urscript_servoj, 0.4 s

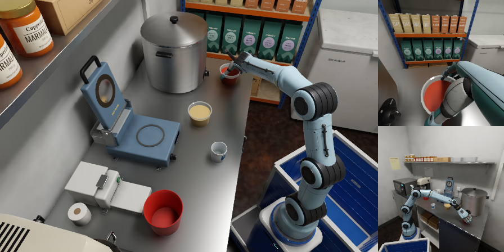R joints 99 8 19 86 -39 30 99, 97 -757 67, 19 -48 -86, -93 -36 -1, 106, tips 18 -12 147, 25 110 149, 4 112 149, -15 107 145, -33 106 130. Camera 896 151 995, -33 -56 -76, -86 51 0
servoj([1.7195, 0.1322, 0.3316, 1.4983, -0.6848, 0.5209, 1.7260])
rq_move(19)
set_thumb([0.018, -0.012, 0.147])
set_index([0.025, 0.110, 0.149])
set_middle([0.004, 0.112, 0.149])
set_ring([-0.015, 0.107, 0.145])
set_little([-0.033, 0.106, 0.130])

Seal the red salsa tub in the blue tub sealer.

servoj([1.7105, 0.1251, 0.2809, 1.4654, -0.6141, 0.5974, 1.6423])
rq_move(52)
set_thumb([0.018, 0.024, 0.152])
set_index([0.025, 0.091, 0.150])
set_middle([0.005, 0.097, 0.148])
set_ring([-0.015, 0.101, 0.145])
set_little([-0.033, 0.105, 0.130])
